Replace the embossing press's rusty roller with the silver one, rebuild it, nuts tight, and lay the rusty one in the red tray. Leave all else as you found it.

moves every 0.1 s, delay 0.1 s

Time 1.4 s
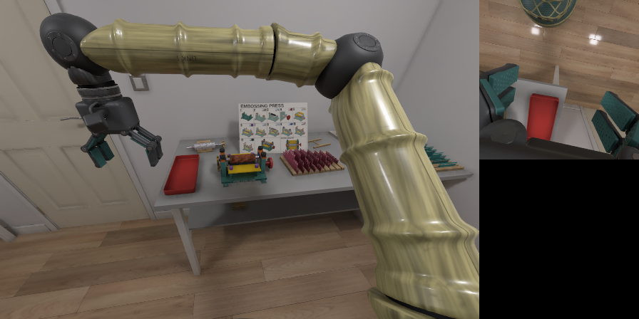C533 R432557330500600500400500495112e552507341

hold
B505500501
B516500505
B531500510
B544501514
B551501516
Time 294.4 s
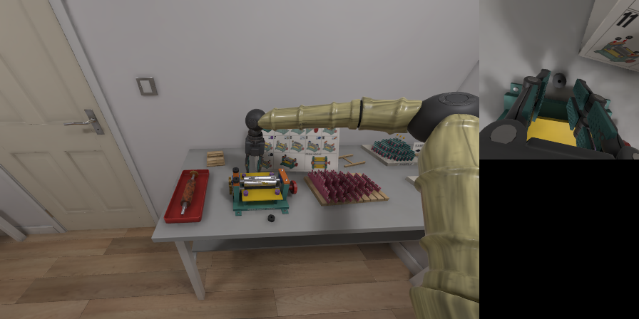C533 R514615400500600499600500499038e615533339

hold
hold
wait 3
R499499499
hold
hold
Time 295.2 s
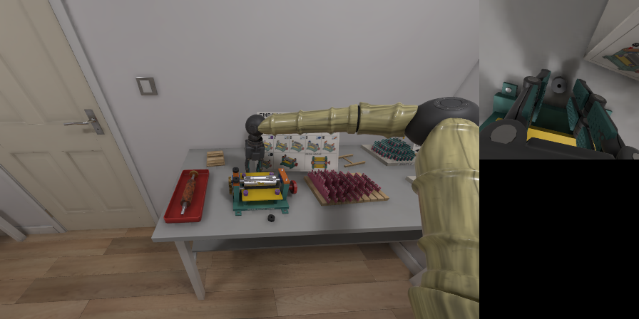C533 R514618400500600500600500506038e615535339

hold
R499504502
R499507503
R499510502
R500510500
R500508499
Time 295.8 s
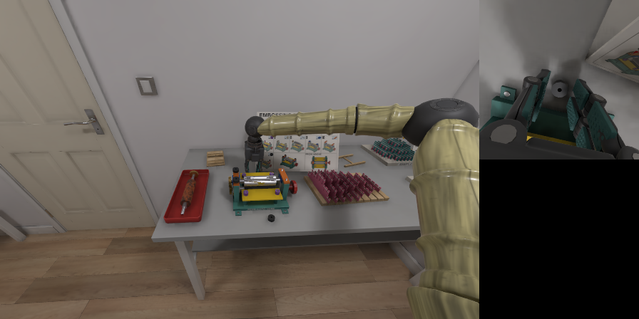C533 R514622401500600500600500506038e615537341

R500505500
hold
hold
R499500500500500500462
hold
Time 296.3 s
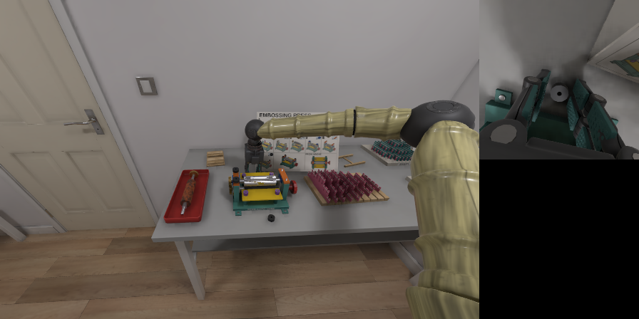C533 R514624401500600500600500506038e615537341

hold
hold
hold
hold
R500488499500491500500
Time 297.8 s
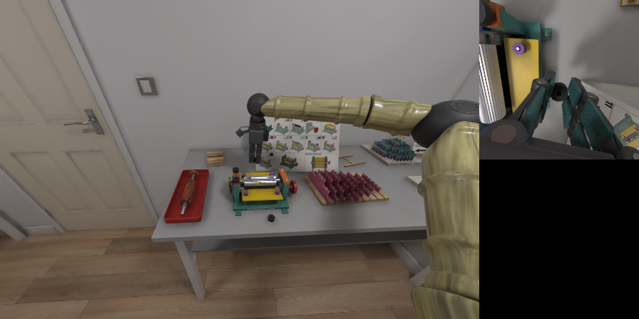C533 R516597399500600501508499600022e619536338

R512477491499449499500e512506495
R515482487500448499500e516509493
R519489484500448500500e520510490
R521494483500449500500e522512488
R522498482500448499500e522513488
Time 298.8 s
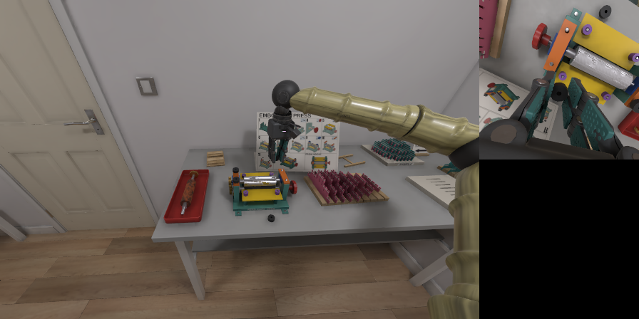C533 R536587384500600500405500469022e640547326

R511515491499463499500
R505514495500475500500
R501507498500488500500
hold
hold
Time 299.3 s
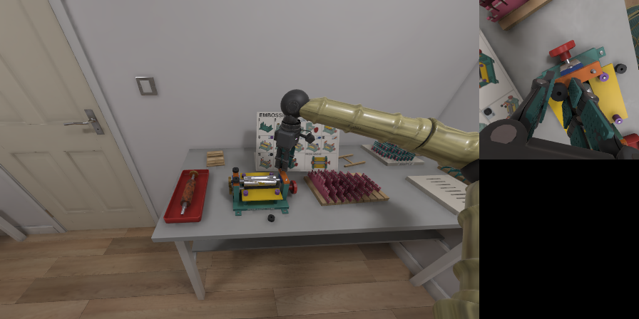C533 R542592379500600500438500422022e646554322

hold
R500502500
R499504500
R499506500
R499506500
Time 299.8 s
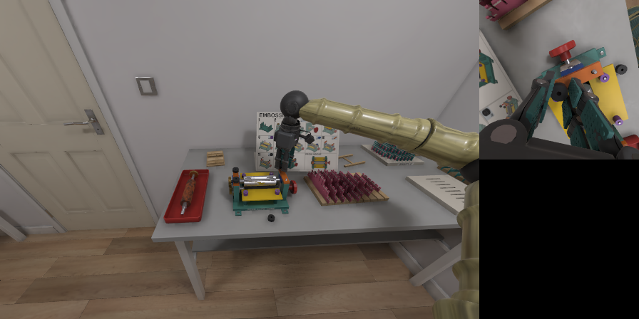C533 R541594379500600500438500422022e646554323

R499505500
R499503500500504500500
R499503500500521500500
R499503500500540500500
R499503500500549500500e501496498
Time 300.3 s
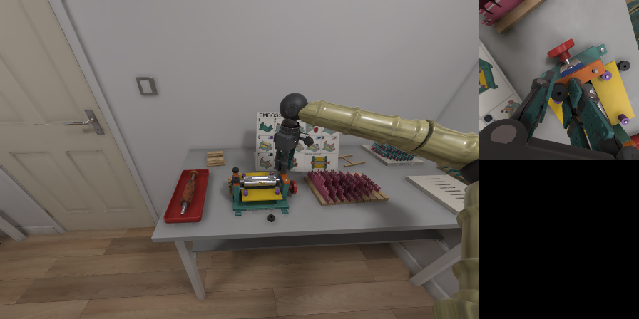C533 R542595379500600500428500431022e646554322

R499503500500550500500
R499503500500550500500
R499503500500550500500e500495498
R499503500500550500500
R499503500500550500500
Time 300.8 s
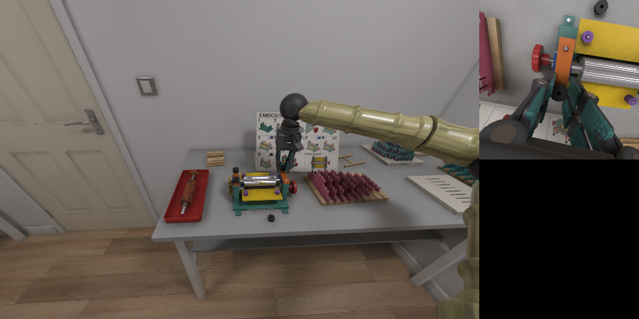C533 R542595379500600500402500518022e646550321

R499503500500550500500
R499503500500551500500e500494498
R499503500500550500500
R499503500500550500500
R499503500500551500500e500493497
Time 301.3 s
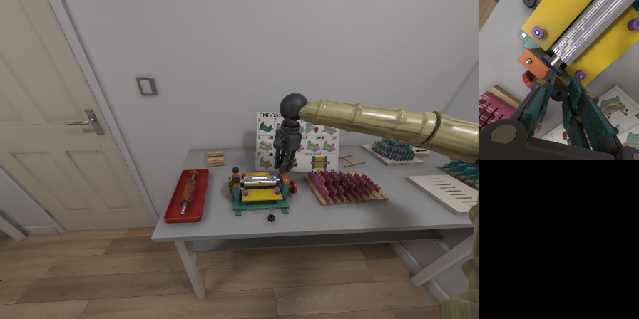C533 R542595379500600500457500590022e646545320

R499503500500552500500
R499503500500552500500
R499503500500552500500e499493498
R499503500500553500500
R499503500500552500500
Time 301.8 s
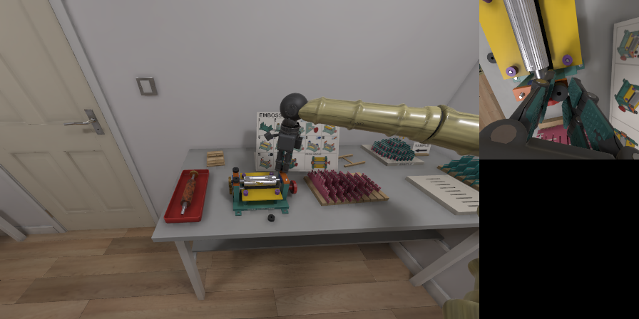C533 R542595380500600500551500586022e645541318

R499503499500553500500
R499503499500553500500e498491497
R499503499500553500500
R498503500500553500500
R498503500500552500500e497491498
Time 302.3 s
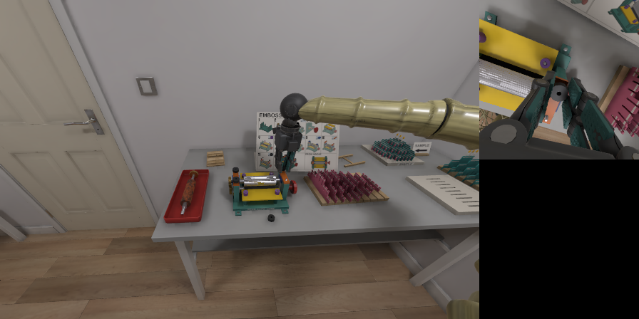C533 R542595379500600500600500504022e644534316

R498503500500553500500
R498503499500552500500
R498503499500553500500e497489496
R498503500500553500500
R498503500500553500500
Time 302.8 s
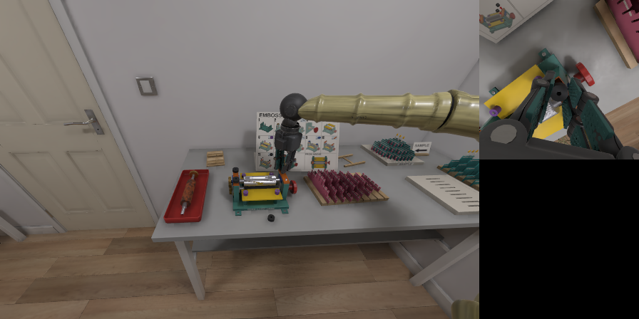C533 R542595380500600500558500419022e642528314

R498503500500552500500e495487497
R498503500500549500500
R498503500500530500500
R498503500500511500500
hold
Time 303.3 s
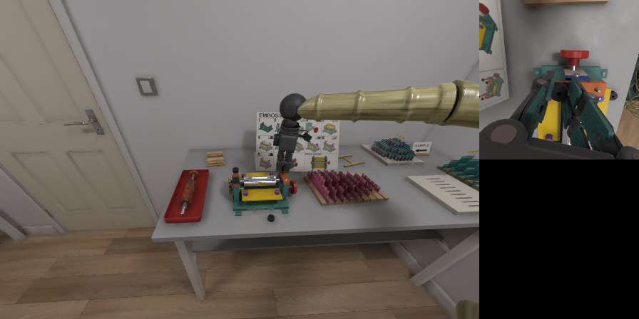C533 R542595380501600500475500403022e640521312

hold
R498503500500499500512
R498503500500494500500
R498503500500477500500
R499500500500459500500e506514504
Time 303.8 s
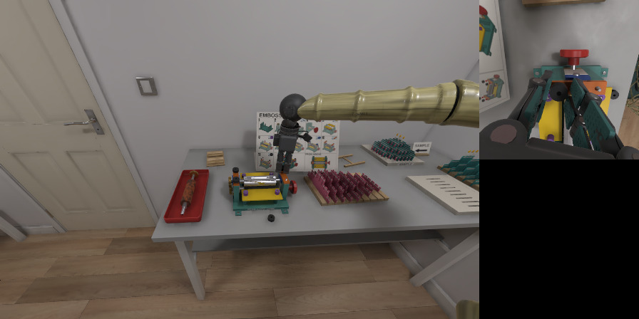C533 R542596379501600500478500402035e640521312

R500499499500451500500
R500499500500449500500
R500500500500450500500e505514504
R499500500500449500500
R500500500500449500500
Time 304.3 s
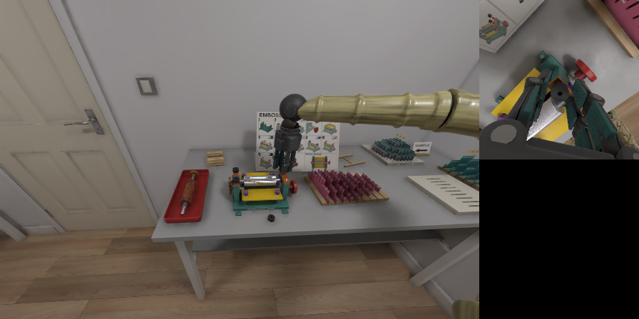C533 R542596379500600500562500421034e643529314

R500500500500449500500e503513504
R499500499500450500500
R499500500500450500500
R500499500500450500500e503512504
R500499500500449500500
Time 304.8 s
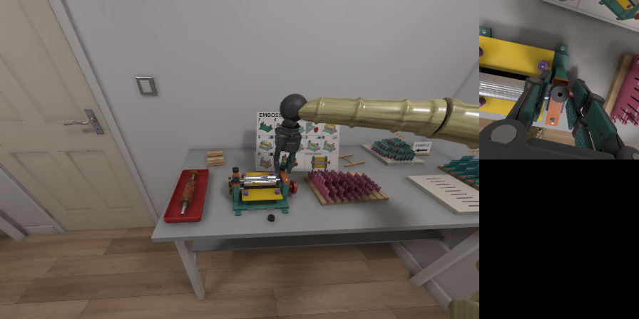C533 R541595379500600500600500507034e644535316

R500500500500450500500
R499500500500450499500
R499500500500450500500e501511504
R499500499500449500500
R500500499500449500500
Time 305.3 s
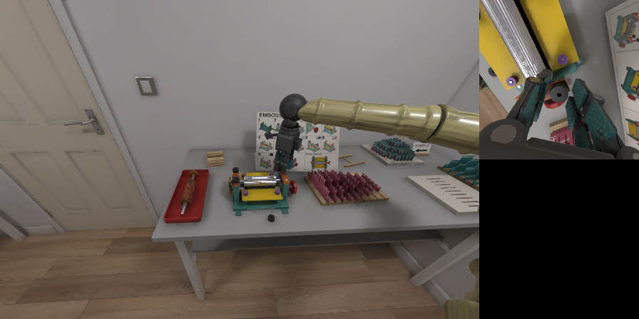C533 R541595379500600500551500586034e645540318

R500499500500450500500e501509503
R499500500500449500500
R500500500500450500500
R500500500500450500500e501512504
R499500500500450500500
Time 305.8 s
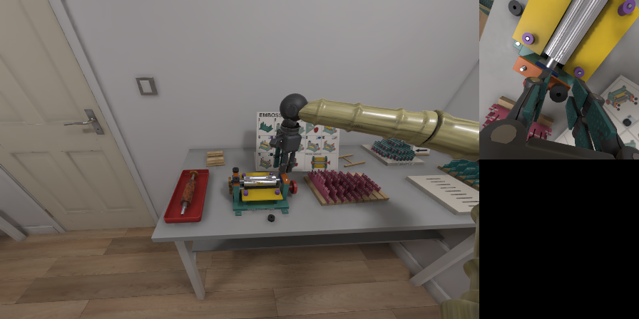C533 R542595379500600500457500590034e646545319

R500500500500450500500
R500500500500449500500
R500499499501449500500
R499500500501450500500e500510503
R500500500500450499500
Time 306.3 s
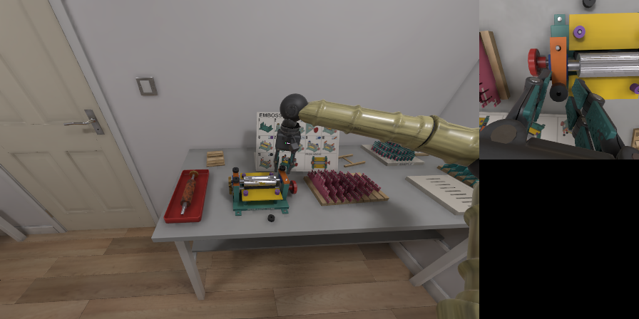C533 R542595379500600500401500516034e646550321

R500500500500449499500
R499500499500449500466
R499499499500476500500e500505502
R500499500500518500500
R499500500500543500500
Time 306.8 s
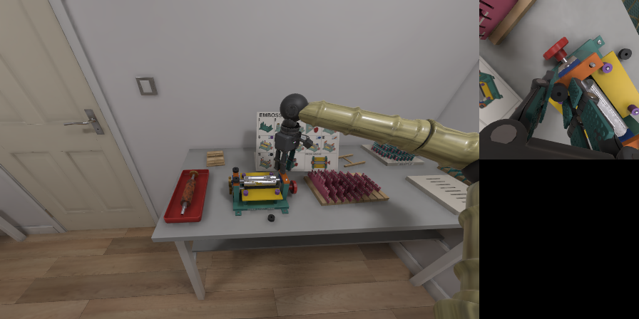C533 R542595379500600500420500440022e646554322

R499500500500549500500
R499499500500550500500e500494498
R499499500500550500500
R499499500500549500500
R499499500500549500500
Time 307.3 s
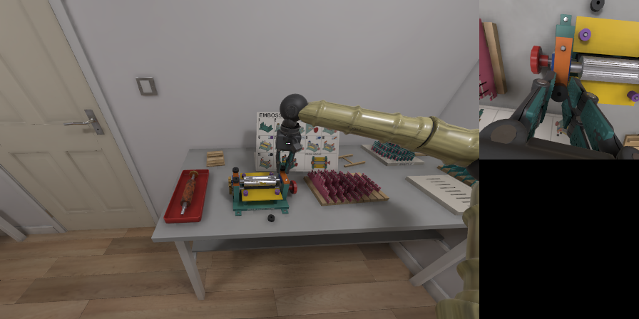C533 R542595379500600500403500524022e646550321

R499499500500549500500e500494498
R499499500500550500500
R499499500500550500500
R499499500500550500500
R499499500500549501500e500494497
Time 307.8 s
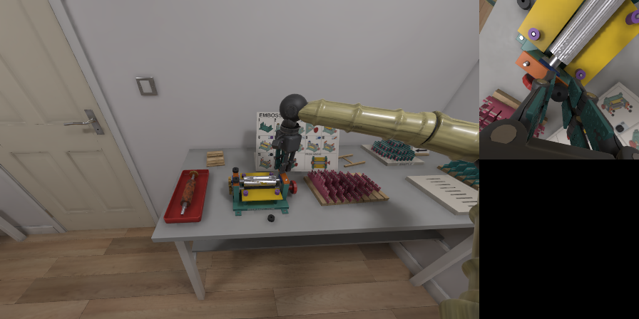C533 R542596379501600500463500593022e646545320

R499499500500549500500
R499499500500551500500
R499499500500552500500e500492497
R499499500500552500500
R499499500500552500500
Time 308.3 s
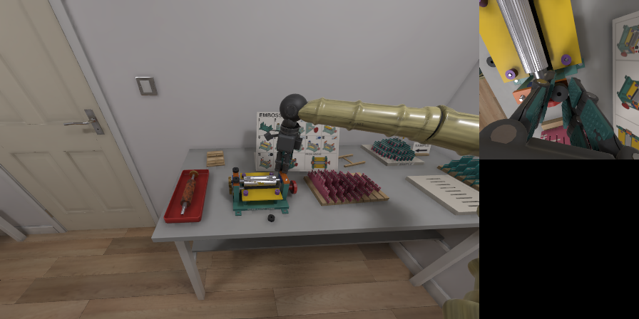C533 R542596379500600500556500583022e645541318

R499499500500553500500
R499499500501552500500e499491496
R499499500501552500500
R499499500500552500500
R499499500500551500500e499490496
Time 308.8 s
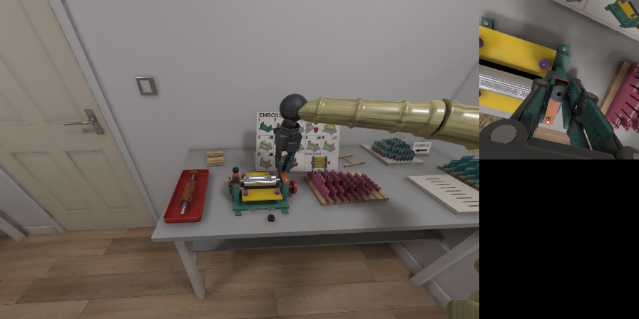C533 R542595379500600500600500497022e644534316

R499499500500552500500
R499499500500552500500
R498499500501552500500
R498499500500552500500e497489496
R498499500500551500500
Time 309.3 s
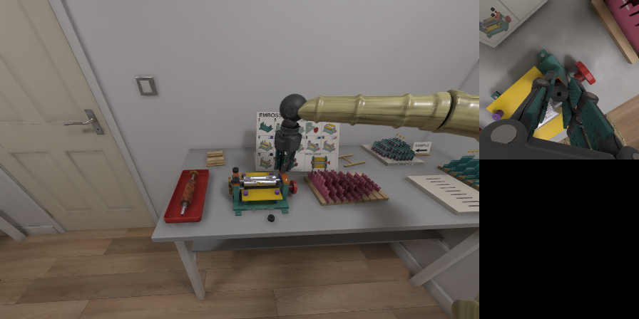C533 R542596379501600500543499410021e641526314

R499499500501536500500
R498499500501515500500
R498499500500503500500
hold
R498499500501500500512
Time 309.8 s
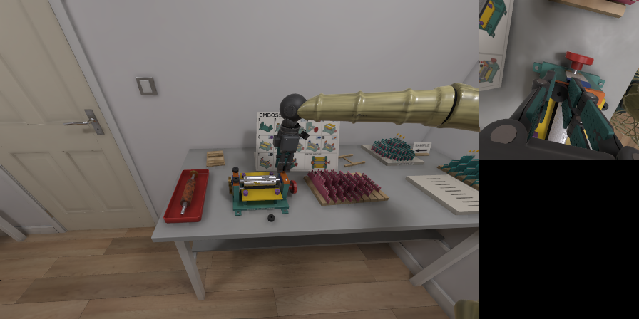C533 R542595379501600499502499400022e640524313

R498499500500499500500
R499499500500497500500
R500500500500482500500
R500500499500462500500e505513504
R500500500500451500500
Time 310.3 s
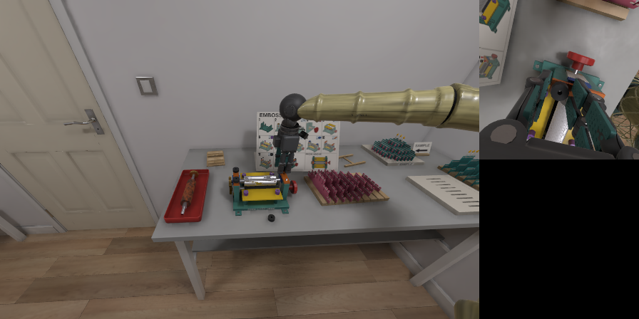C533 R542595379501600500514500401034e641524313

R500500500500449500500
R499500499500448500500
R499500499500448500500e505514504
R500500500500449500500
R500500501500448500500
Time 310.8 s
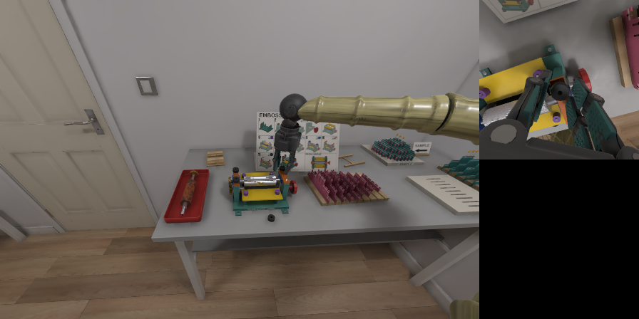C533 R541595379500600500590500455034e643532316

R500500500500448500500e503513504
R499500499500448500500
R500501500500449500500
R500500500500448500500
R499499500500448500500e502512504
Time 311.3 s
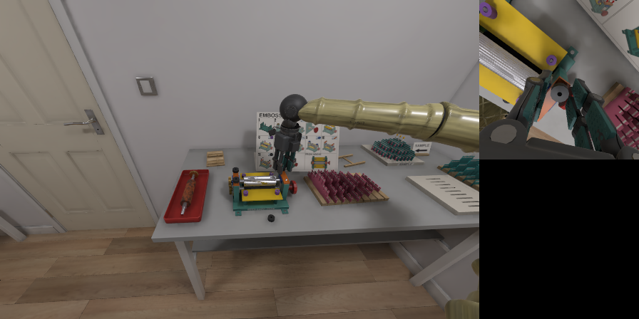C533 R542596379500600500586500551034e645538317

R499499500500448500500
R500500500500448500500
R500500500500449500500e501510503
R499500499500448500500
R499500500500448500500
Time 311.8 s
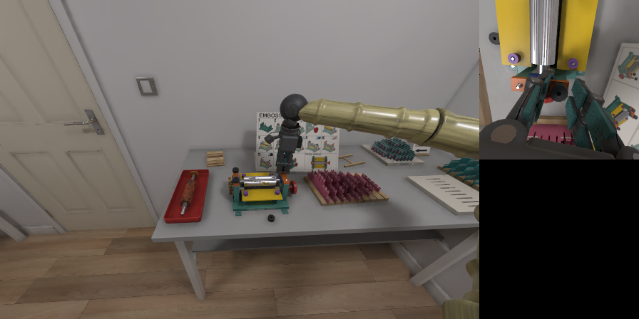C533 R542596379500600500505500600034e646544319

R500500500500449500500e501510503
R500500499500448500500
R500500500500448500500
R499500500501448500500e500509503
R499500500501449499500
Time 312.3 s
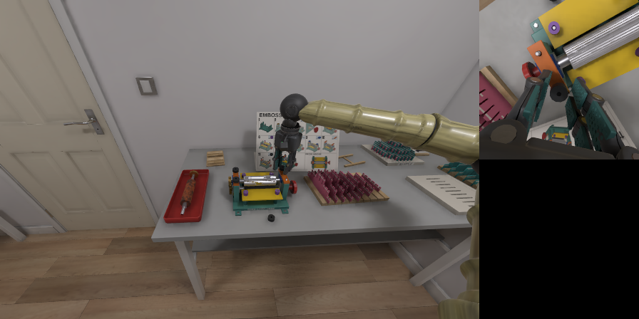C533 R542595379500600499418500558034e646548320

R500500500500449499500
R500500499500450500500e500509503
R500499499500451500500
R500500500500450500500
R499500500500463500466
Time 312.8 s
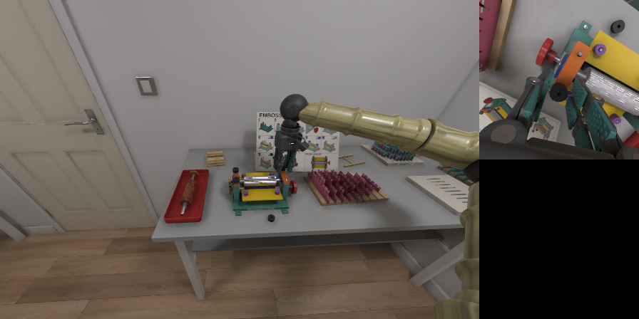C533 R542596379500600500410500457034e646553322

R499500500500501500500e499501501
R499500500500535500500e499497500
R499500500500549500500
R499500500500551500500
R499499500500549500500e500494498
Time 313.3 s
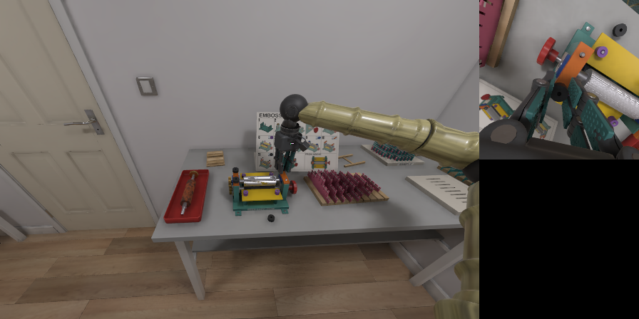C533 R542596379500600500402500479022e646552322

R499499500500549500500
R499499500500550500500
R499500500500550500500
R499499500500550500500e499493498
R499499500500549500500
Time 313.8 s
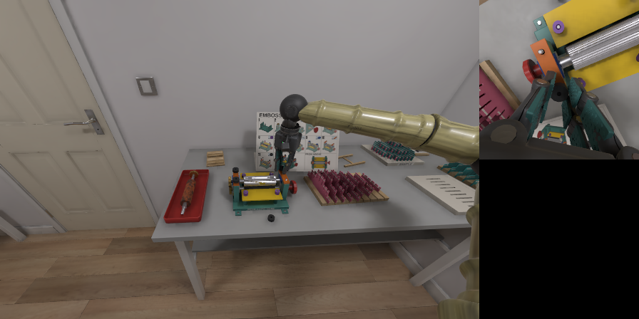C533 R542596379500600500433500574022e646547320

R499499500500549500500
R499499500500550500500e500493498
R499499500500551501500
R499499500500550501500
R499499500500551500500
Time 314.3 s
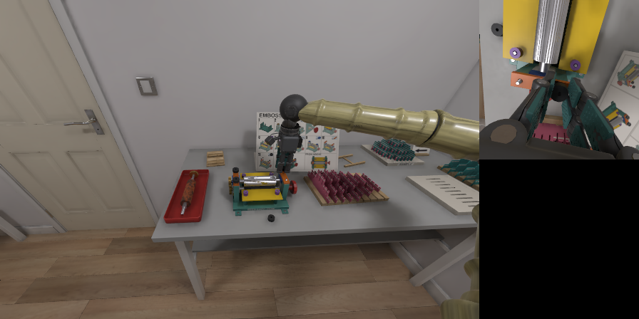C533 R542596379500600500522500598022e646542319

R499499500500552500500e498491497
R499499500500552500500
R499499500500552500500
R499499500500552500500e498491498
R499499500500552500500
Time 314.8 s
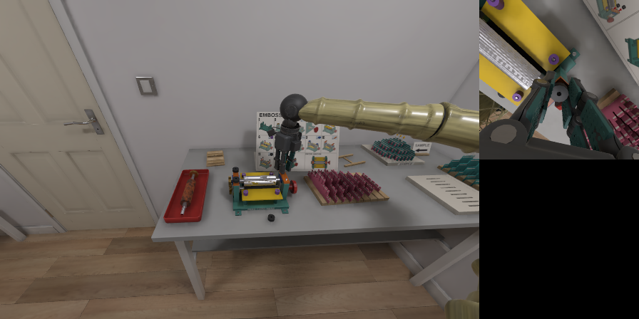C533 R542596379500600500594500535021e645537317

R499499500500552500500
R499499500500551500500
R499499500500552500500e497490497
R499499500500552500500
R499499500500552500500
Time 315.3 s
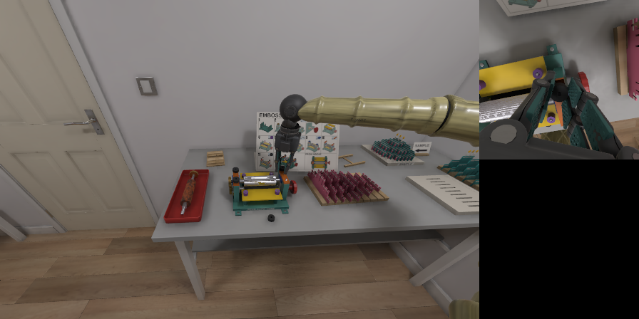C533 R542596379501600500586500448021e643532315

R499499500500552500500
R499499500500552500500e497489496
R499499500500544500500
R499499500500523500500
R499499500500507500500
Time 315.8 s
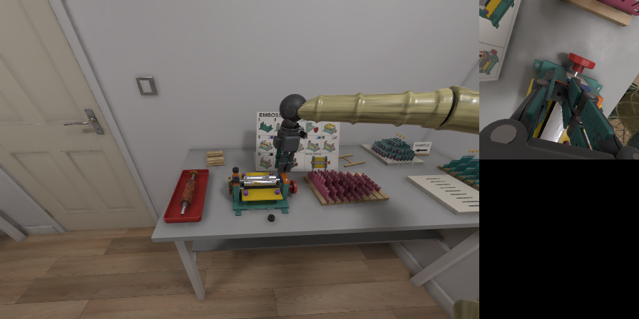C533 R542596379501600500509500400021e641525313

hold
hold
R499499500500498500512
R499499500500494500500
R499499500500477500500
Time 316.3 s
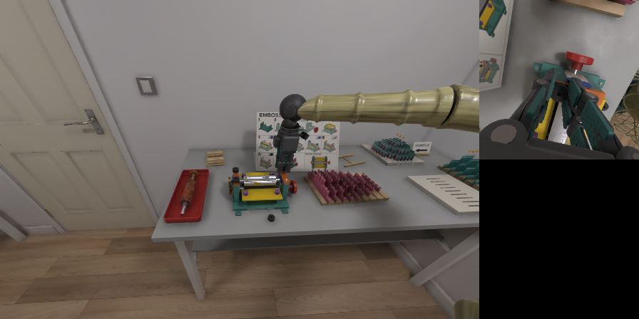C533 R542596379501600500503500400023e641524313

R499500499500458500500
R500501500500450500500e506515504
R500500500500448500500
R500500500500448500500
R499499499500448500500e504513504
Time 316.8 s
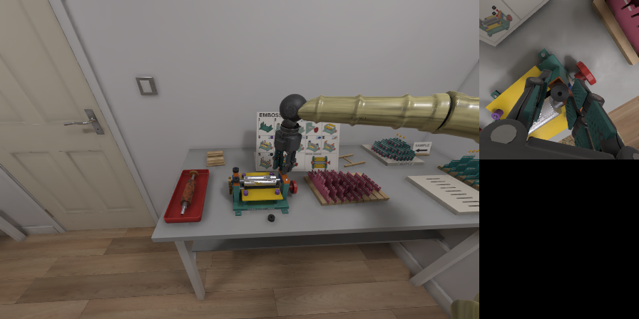C533 R542596379500600500570500428034e643530315

R499500499500448500500
R500501500500449500500
R500500500500448500500e503513504
R500499500500449500500
R500500500500448500500
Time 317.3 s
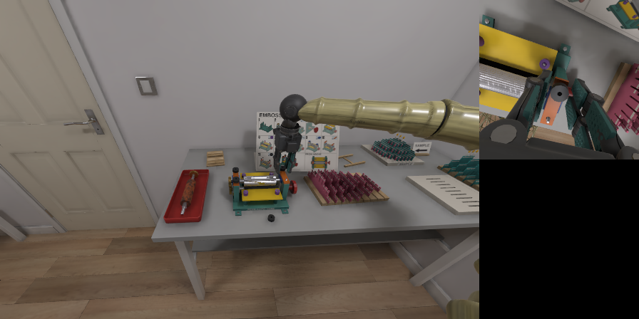C533 R542596379500600500598500519034e645537317

R499500500500448500500
R499500500500448500500e502512504
R499500500500448500500
R500500500500448500500
R500499500500448500500
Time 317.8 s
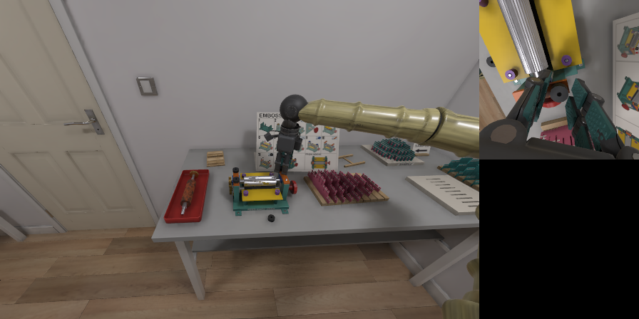C533 R542596379500600500538500593034e646542319

R499500499500448500500e501511503
R499500500500449500500
R500500500500449499500
R500499500500448500500e501509503
R499500499500448500500
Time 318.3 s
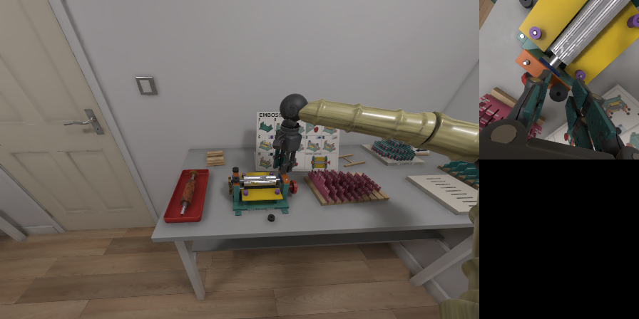C533 R541595379500600500443500582034e646546320

R500501500500448500500
R500500500500449500500e500509503
R499499500500450500500
R500500500500450500500
R500500499500450500500e501509502
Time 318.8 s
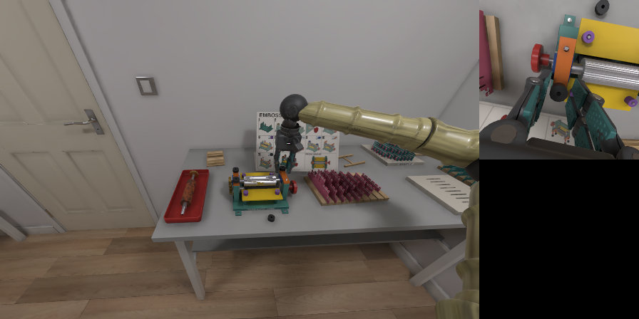C533 R542596379500600499400500497034e646552322

R499500499500451500500
R499500500501474500466
R499500500500514499500
R500499500500541500500
R499499500500549500500e500494498
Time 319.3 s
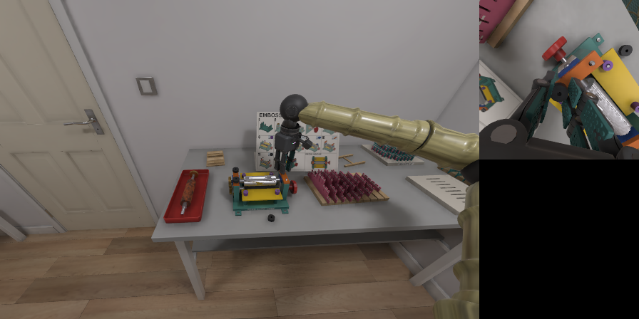C533 R541596379500600500414500449021e646554322

R499499499500550500500
R499499499500550500500
R499499499500550500500e500493498
R499499500500550500500
R499499500500549500500
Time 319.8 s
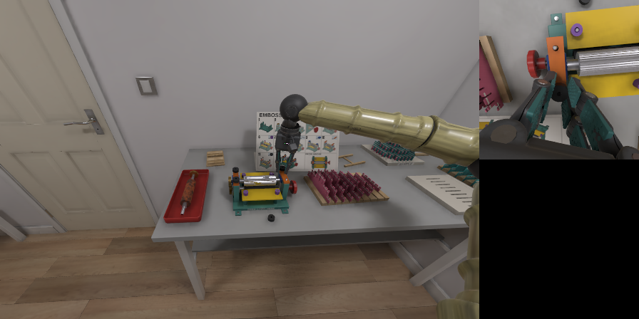C533 R542596379500600500413500549020e646549321

R499499500500550500500
R499499500500549500500e500494498
R499499500500549500500
R499499500500550500500
R499499500500550500500
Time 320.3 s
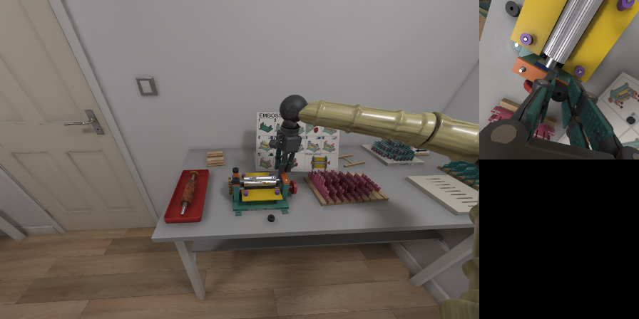C533 R542596379500600500489500599020e646544319

R499499500500551500500e499494498
R499499500500552500500
R499499500500552500500
R499499500500552500500
R499499500500552500500e499491497
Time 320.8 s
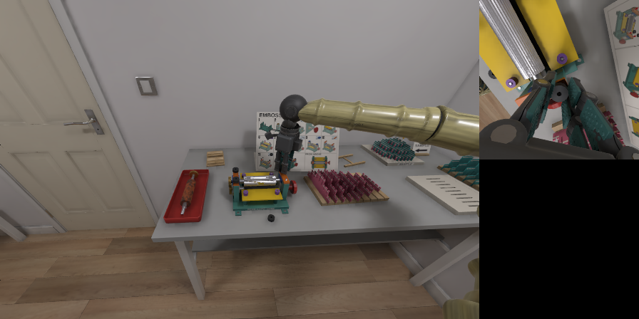C533 R542596379500600500570500571020e645540318

R499499500500552500500
R499499500500552500500
R499499500501552500500e498490496
R499499500501552500500
R499499500500552500500
